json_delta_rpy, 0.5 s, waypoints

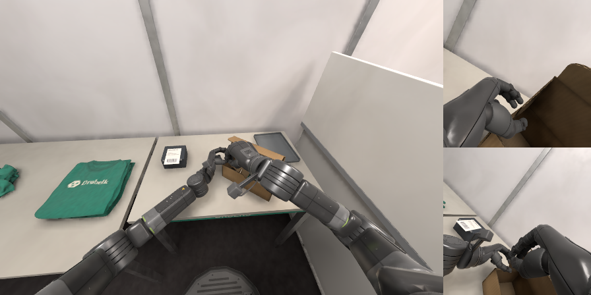R 428 -65 257, 46 20 -86, 80 33 50, 0, tips 16 44 123, 24 52 126, 6 51 125, -10 42 60, -22 40 55. L 579 -79 131, 39 -89 -23, -92 -37 -11, 26, tips 15 -27 125, 24 -67 125, 6 -68 125, -10 -40 66, -22 -39 60. Base. Camera 80 -7 645, 73 -6 -68, -8 -100 0

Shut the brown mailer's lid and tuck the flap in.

{"right": {"position": {"x": 0.3, "y": 0.1, "z": 0.0}, "thumb": {"thumb_x": 0.5, "thumb_y": 1.3, "thumb_z": -0.2}, "index": {"index_x": -0.3, "index_y": -1.7, "index_z": -1.4}, "middle": {"middle_x": 0.1, "middle_y": -0.7, "middle_z": -0.2}, "ring": {"ring_x": -0.1, "ring_y": 0.2, "ring_z": -0.7}, "little": {"little_x": 0.3, "little_y": 0.0, "little_z": 0.1}}, "left": {"position": {"x": 11.8, "y": -5.3, "z": 25.6}, "rotation": {"roll": 2.4, "pitch": 2.7, "yaw": -0.2}, "grip": 0.14, "thumb": {"thumb_x": 0.1, "thumb_y": -8.3, "thumb_z": -0.4}, "index": {"index_x": 0.0, "index_y": 5.4, "index_z": 0.0}, "middle": {"middle_x": 0.0, "middle_y": 7.2, "middle_z": 0.1}, "ring": {"ring_x": 0.0, "ring_y": 0.0, "ring_z": 0.1}, "little": {"little_x": 0.2, "little_y": 0.0, "little_z": 0.0}}}
